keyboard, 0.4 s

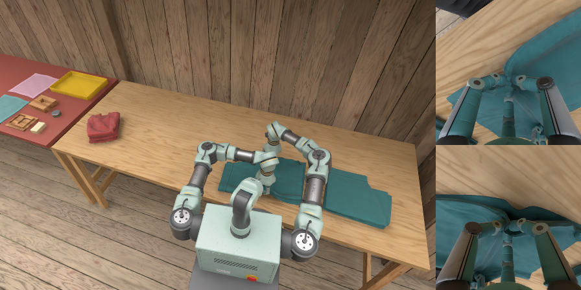R 257 1185 961, 0 100 0, 95 0 -30, 3, tips 0 -11 143, 6 4 141, -10 4 143. L 197 1182 768, 0 100 -1, -96 0 29, 5, tips 0 12 143, 7 -3 142, -11 -5 143. Base. Camera 1226, -2 74 67, 100 3 0

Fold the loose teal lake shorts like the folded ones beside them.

R> f11 w1 z12 L> f12 z8
